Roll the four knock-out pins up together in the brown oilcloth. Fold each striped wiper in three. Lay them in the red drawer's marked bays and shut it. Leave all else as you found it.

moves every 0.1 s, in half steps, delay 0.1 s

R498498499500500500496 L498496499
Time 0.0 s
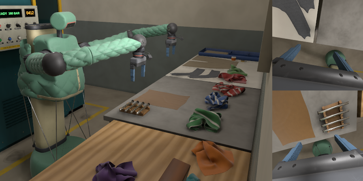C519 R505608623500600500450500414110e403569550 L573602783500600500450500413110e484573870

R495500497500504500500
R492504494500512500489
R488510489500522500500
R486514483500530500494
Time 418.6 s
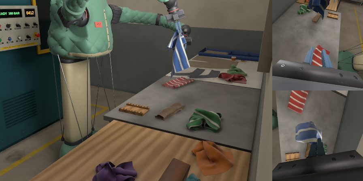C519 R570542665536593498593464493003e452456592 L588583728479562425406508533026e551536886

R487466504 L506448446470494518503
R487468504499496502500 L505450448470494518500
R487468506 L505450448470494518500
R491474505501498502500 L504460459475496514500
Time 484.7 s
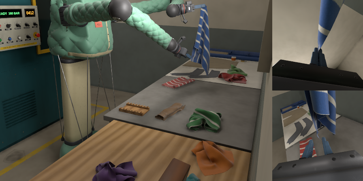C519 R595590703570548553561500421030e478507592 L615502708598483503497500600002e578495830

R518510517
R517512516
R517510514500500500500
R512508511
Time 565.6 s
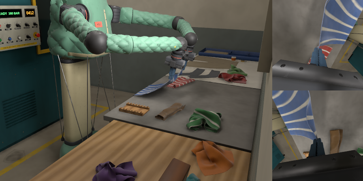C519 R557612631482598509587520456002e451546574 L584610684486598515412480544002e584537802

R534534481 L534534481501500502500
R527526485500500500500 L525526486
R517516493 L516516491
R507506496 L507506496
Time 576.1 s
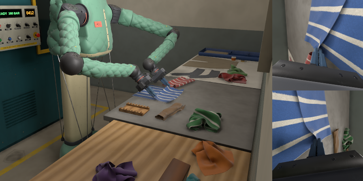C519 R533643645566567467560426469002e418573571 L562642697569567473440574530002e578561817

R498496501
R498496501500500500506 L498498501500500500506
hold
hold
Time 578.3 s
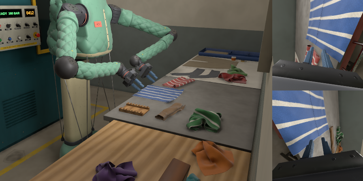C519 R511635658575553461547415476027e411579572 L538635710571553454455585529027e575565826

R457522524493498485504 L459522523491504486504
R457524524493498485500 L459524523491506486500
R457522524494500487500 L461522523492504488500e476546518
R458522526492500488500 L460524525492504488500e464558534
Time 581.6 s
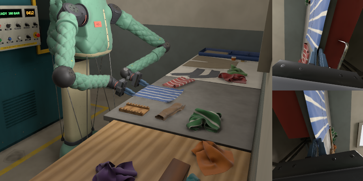C519 R500648665585531458528405486002e405593578 L525648715580531449474595517008e561590831

R500492500500500500500 L500492500500500500492
R500492500 L500494500
L500496500
hold
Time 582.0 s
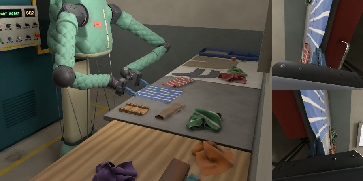C519 R500647665585531458528405486002e405593578 L526647715580531449474595517002e562590831

hold
L498496501
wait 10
R502490499501500504500 L500492500501500504500
R504482499505500509500 L502484499505500509500
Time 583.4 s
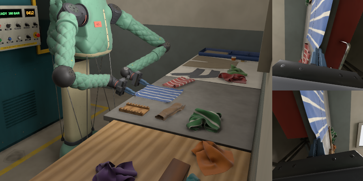C519 R500647665585531458528405486002e405592578 L526647715580531449473595517002e562590831

R506474498507500515500 L506474498508500512500e515472502
R506470498507500517500 L509470495511500515500e519466500
R509468495510500518500 L510468493512500517500e519464500
R510468493510500520500 L512468492512498519500
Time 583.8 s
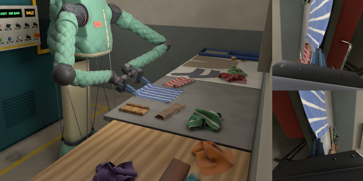C519 R502643664582540459536408483002e406589576 L527643714577540451466592522002e564585831

R518464490511502522500 L518464490513498521500
R520464490511502524500 L524464489513498523500
R523464487512500526500e526452482 L524464489513500523500
R523464487512500526500 L523464487515500522500
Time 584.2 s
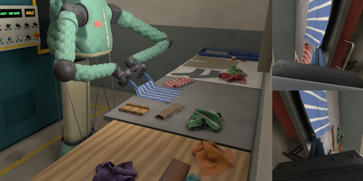C519 R506635662573557463551418474002e410580572 L532635712570557457451582530002e569576833

R523464487511502524500 L525464486515500522500e523448493
R521466487511502524500 L523464487514498525500e523448493
R523464487511502524500 L525466486514498525500
R525468486514502525500 L525470486514498525500
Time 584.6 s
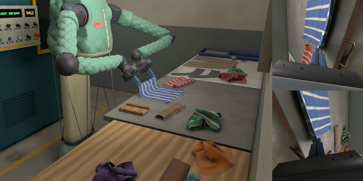C519 R510629659563570467563429468002e413573570 L536629709561570463440571537002e572568832

R525474486515500527500 L529474485516500524500
R527480485515500527500 L529480485516500524500
R527482485514502525500 L528482483514498525500
R528484483515502527500 L528482483515498527500
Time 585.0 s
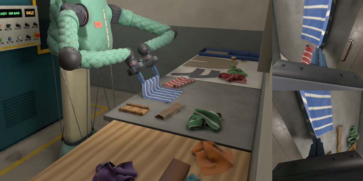C519 R515624656549583475574445462002e417565567 L542624706547583472429555543002e575560831

R526482484513500527500e530466497 L528484483516500526500
R527482485513500527500e533468498 L528482483516500526500
R529480485515500527500e534472502 L530480482515498527500
R527484485514502525500 L529482485514498525500
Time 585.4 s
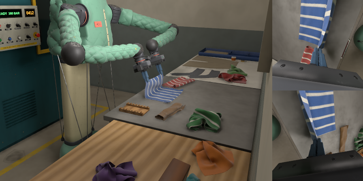C519 R522621652529594484583467456002e424557567 L549621702529594483419533548002e578552827

R525486486514502525500 L529486485514500525500
R527486485515502527500 L529488485516500526500e511480469
R527494485515500527500 L528494483515500527500
R529502485515500527500 L528502483515500527500
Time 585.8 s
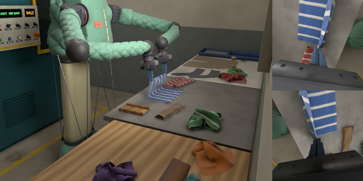C519 R528619648511599494587488453002e430555568 L556619698511599494414512550002e580548822

R526508484514500525500 L529508485514500525500
R527508485514502525500 L528508483516500524500
R527510485512502526500 L526510484516500524500
R526510484515500527500 L528510483515500527500
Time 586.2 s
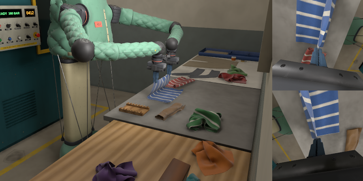C519 R534621645493600505587509452002e436556570 L562621694493600505414491550002e581549815

R529508485515500527500 L529510485515500527500
R526508484514502525500 L529508485514500525500
R525510486514502525500 L526510484513500523500
R522514485511500524500 L525514486515500522500
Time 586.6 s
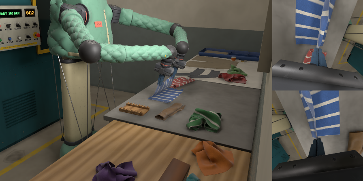C519 R540623642476596514584528453002e443557573 L567623691476596514417472549002e581551809

R524518489511500524500e554514532 L523518487515500522500
R520522490511500522500 L522520489513500521500
R520522490511500522500 L522522489512500519500e495520443
R518522490512500519500 L519522488512500519500e493520437
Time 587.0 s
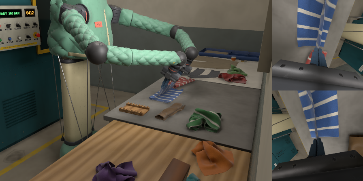C519 R545627639460589522577546456002e451560578 L573627688461589523423454545002e581555800

R517522488512500519500 L519522488513500521500e491524436
R517524488510500520500 L518524490510500520500e489530438
R516522491508500519500e552516540 L516524491510500518500e489528438
R513518494507500515500e549504535 L513520494509500514500
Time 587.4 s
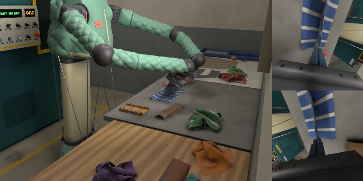C519 R550633636446579530569562462002e460564585 L578633685447579531432439540002e579560788

R509516495505500511500e543498531 L509516495507500510500
R507514496505500509500e540498529 L507514496505500509500
R505516496504500507500e542500529 L505516496504500507500
R506514498504500507500e539502530 L505516496504500507500
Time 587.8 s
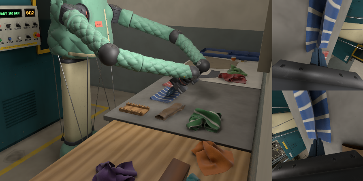C519 R552637635440573534563569464002e465562588 L580637684441573534437431537002e578563783

R505512496504500505500e535498527 L506512498504500505500
R503508497501500504500e532496524 L504506499503500503500e494500460
Le498498465
hold
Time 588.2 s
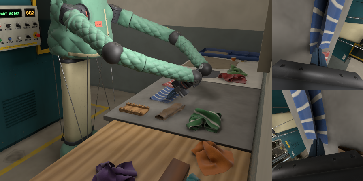C519 R553640634438570535561572466002e468561590 L581640683438570536440428535002e577563780

hold
L498496501
L498498501501500502500
hold
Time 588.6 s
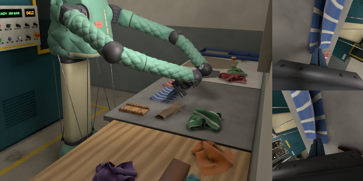C519 R553640634437570535561572466002e469561590 L581640683438570536440428535002e578562779

hold
hold
hold
R502498501 L502498499
R508500500 L506500498
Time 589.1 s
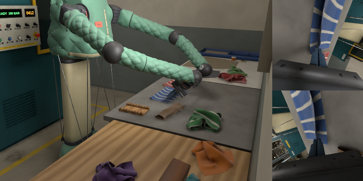C519 R553640634437570535560572466002e469561590 L581640683438569537440428535002e577563779

L506500498
hold
hold
hold
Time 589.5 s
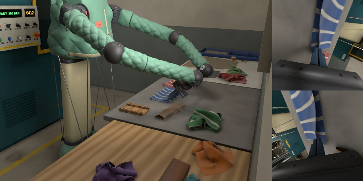C519 R554640634437570535560572466002e470561591 L583640683438569537440428535002e577563778

hold
R498498501500500500506 L498498501500500500510
L498498501500500500506
hold
hold
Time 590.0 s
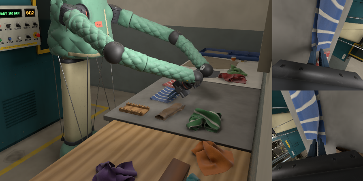C519 R554640634437570535560572466006e470561591 L583640683438569537440428535012e577563778

R498496501500500500506 L497496503500500500506
hold
hold
hold
